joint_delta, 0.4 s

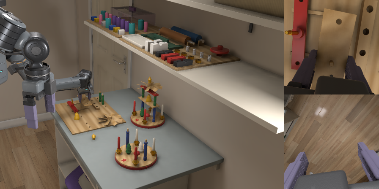R joints 141 -7 133 76 73 57 -148, 540 -374 582, 0 0 -100, 0 -100 0, 94. L joints 2 23 51 71 39 -84 36, 195 759 81, -17 24 -96, 78 62 1, 53. Torso joints 688. Base. Camera 1002 -1143 1043, -19 89 -41, 97 22 4

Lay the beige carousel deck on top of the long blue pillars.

L469453422634486456448496 B500500500
